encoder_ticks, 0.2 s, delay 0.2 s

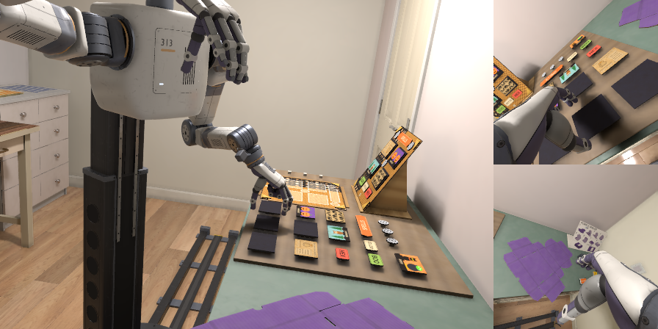R joints 108 66 -76 122 -98 91 -125, 480 -262 478, 0 0 -100, 100 0 0, 96, tips 15 -12 123, 21 106 124, 4 106 125, -13 107 122, -28 104 102. L joints -32 18 -14 137 -21 -77 50, 309 234 64, 0 0 -100, -89 -45 0, 79, tips 15 0 125, 24 -94 125, 6 -94 125, -10 -40 66, -21 -39 60. Torso joints 799. Base. Camera 942 -785 517, -56 78 -26, 79 60 10
3274,2797,1185,3438,928,3086,630,96,15,-12,123,21,106,124,4,106,125,-13,107,122,-28,104,102,1685,2247,1886,3612,1809,1168,2614,79,15,0,125,24,-94,125,6,-94,125,-10,-40,66,-21,-39,60,799,0,0,2048

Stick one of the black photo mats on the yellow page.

3276,2796,1186,3442,929,3089,635,96,15,-12,123,21,106,124,4,106,125,-13,107,122,-28,104,102,1682,2249,1888,3613,1811,1171,2615,79,15,0,125,23,-94,125,6,-94,125,-10,-40,66,-21,-39,60,799,19,-32,2076
